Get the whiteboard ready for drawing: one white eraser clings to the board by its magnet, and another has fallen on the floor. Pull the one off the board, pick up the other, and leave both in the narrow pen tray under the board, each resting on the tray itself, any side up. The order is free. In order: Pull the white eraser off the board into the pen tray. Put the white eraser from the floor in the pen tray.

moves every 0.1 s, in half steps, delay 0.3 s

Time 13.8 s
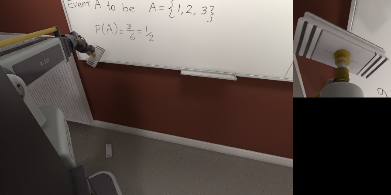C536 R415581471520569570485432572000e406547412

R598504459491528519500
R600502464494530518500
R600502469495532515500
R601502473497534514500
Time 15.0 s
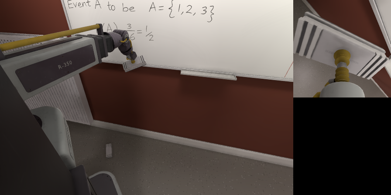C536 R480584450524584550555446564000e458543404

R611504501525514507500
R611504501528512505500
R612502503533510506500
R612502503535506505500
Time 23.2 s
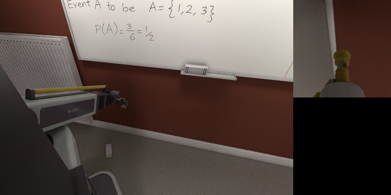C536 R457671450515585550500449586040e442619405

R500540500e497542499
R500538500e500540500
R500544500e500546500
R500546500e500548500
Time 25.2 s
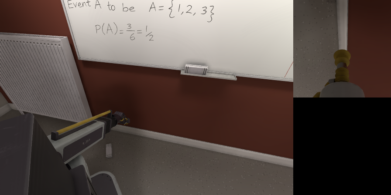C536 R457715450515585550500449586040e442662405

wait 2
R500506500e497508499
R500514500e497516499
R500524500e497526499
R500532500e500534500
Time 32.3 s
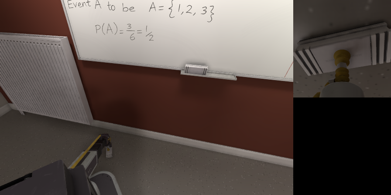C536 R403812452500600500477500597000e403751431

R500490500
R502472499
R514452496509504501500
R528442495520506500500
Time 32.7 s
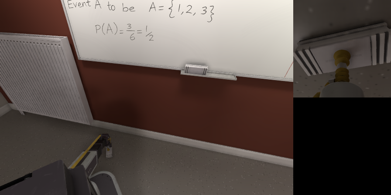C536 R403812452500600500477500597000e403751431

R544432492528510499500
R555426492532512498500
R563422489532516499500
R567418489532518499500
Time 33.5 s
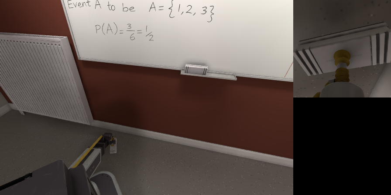C536 R419787450502596529490471595000e416729413

R577418487516526502500
R575420488514526503500
R575420488510528504500
R575420488509530505500
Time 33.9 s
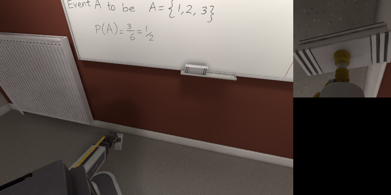C536 R434769447508589545507454589000e426716403

R577420487507530506500
R577420487507530506500
R577420487505530507500
R577420487505530507500
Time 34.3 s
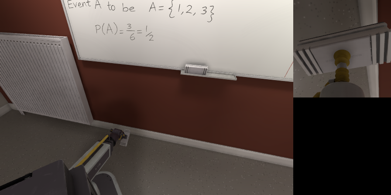C536 R451752444515585550526448581000e436703398

R577420487505530507500
R575422488503530507500
R577420487504530509500
R577420487506530508500
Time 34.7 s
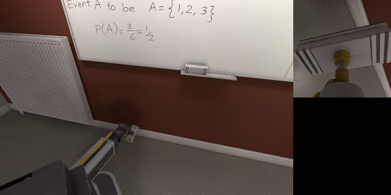C536 R467734442521584549546447571000e447690395

R576420485508530508500
R576420485507530506500
R577418487507530506500
R575420488505528507500
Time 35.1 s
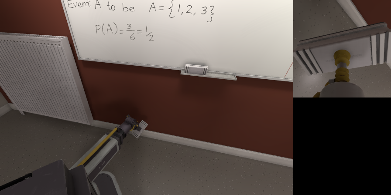C536 R484717439526584547563448557000e459676395

R575420488508528508500
R577420487508528508500
R576418485507530506500
R576420485507528506500
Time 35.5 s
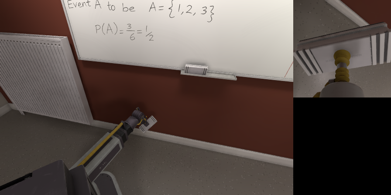C536 R500700436532584544577450540000e470662394

R576420485509528505500
R574420486509528505500
R574418486509528505500
R576418485509526505500
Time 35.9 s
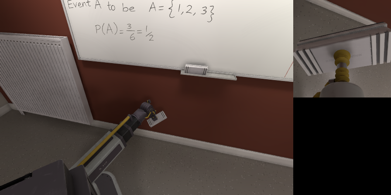C536 R516682433536583542586453520000e483648394

R576420485509524505500
R577418483509524507500
R576420485511522506500
R576420485513522505500
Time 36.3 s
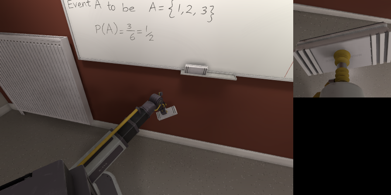C536 R530667430540582539589455502000e496633394

R574420486513520505500
R576418485515516505500
R578420485519512505500
R578422485522510506500
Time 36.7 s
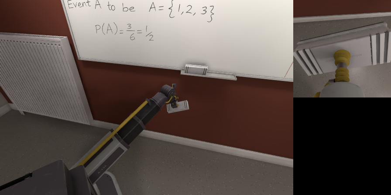C536 R549648426544581539590461481000e510618393

R579422486526506506500
R578422489528504505500
R580422490530500505500
R581424492532496504500
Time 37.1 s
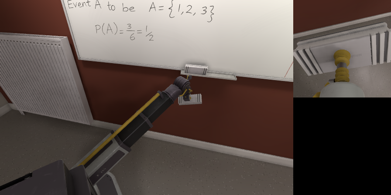C536 R566631423544578545589469467000e526604389

R583424496536492504500
R582424500538490503500
R582428509538490502500
R581434516538490502500
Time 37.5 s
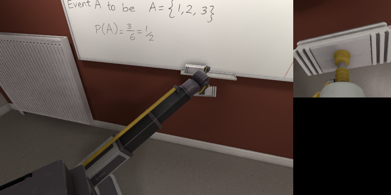C536 R583614421541568561590480461000e543593381

R579442528537488500500
R571452540537488500500
R559470553538490497500
R548486567539492495500
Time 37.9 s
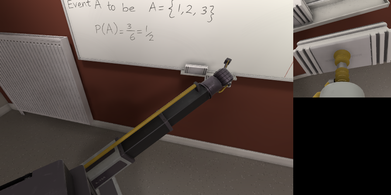C536 R600599423534549580593493464000e563586375

R530506576536494492500
R517520575533494491500
R502526558529496492500
R495526539524496494500
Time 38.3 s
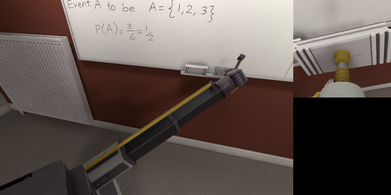C536 R613592434528525593596500471000e579590380

R494516518514498496500
hold
R498500501
R498500501500500500500
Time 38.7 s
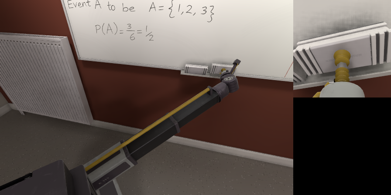C536 R615596447526502597597501474000e581604390

hold
R499504503494500502500
R497508503491502504500
R499514503493502503500
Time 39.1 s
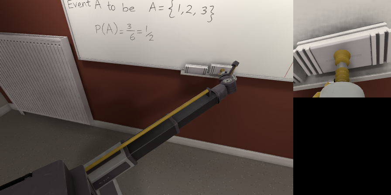C536 R614597447526500597597501474000e581605390

R500518500
R500516500
R498512501
hold
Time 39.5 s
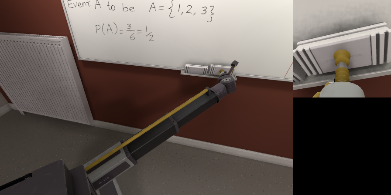C536 R614599448526505596596501474000e580605391

R500504500498500501500
R500502500
hold
R500502500500500500530
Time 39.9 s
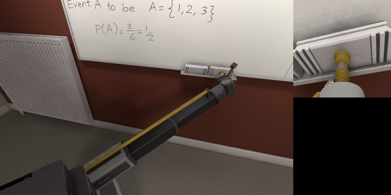C536 R614601448526505596596501473000e580607391

hold
hold
hold
hold
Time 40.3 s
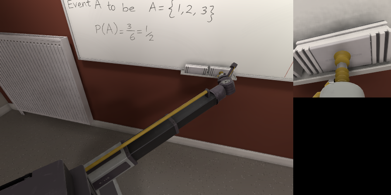C536 R614601448527505596596501473000e580607391

hold
R499498498
R496498486
R491498469
R486496445
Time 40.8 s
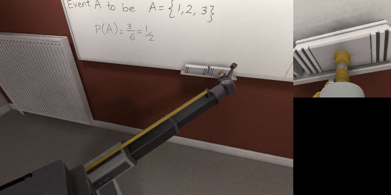C536 R614602448526505596596501473040e580607391

R480492426
R479484418
R478480422
R483482438
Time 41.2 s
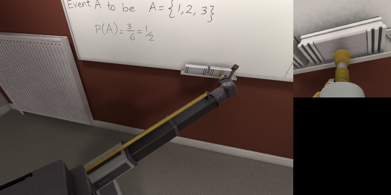C536 R612601439527505596596501473040e578607385

R488486457
R495492478
hold
hold
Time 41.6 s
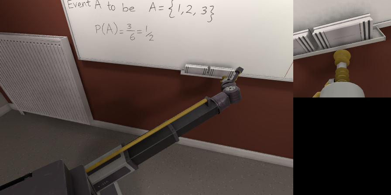C536 R608597424527505596596501473040e573604370

hold
hold
hold
hold
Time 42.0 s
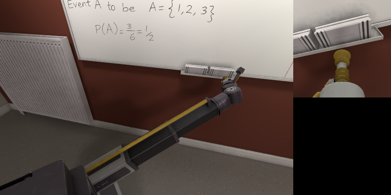C536 R607597423526505596596501473040e573603368

hold
hold
hold
hold
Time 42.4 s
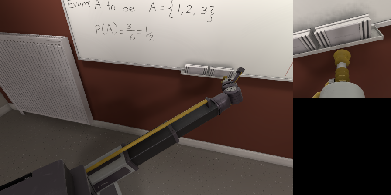C536 R607597423526505596596501473040e573603368

done
